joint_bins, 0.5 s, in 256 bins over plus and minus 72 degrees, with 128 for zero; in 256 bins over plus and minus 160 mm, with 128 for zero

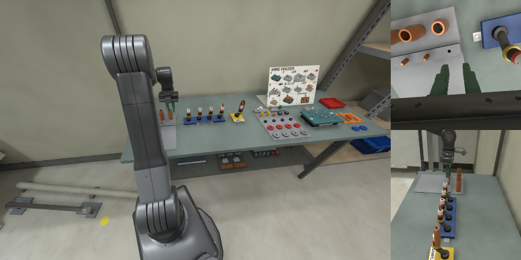R joints 18 40 70 0 70 11, 572 -240 124, 0 0 -100, -49 -87 0, 22. Torso joints 431. Base. Camera -97 -41 620, 62 -35 -70, -49 -87 0

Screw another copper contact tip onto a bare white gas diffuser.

116 135 132 128 117 69 52 128 128 128 128
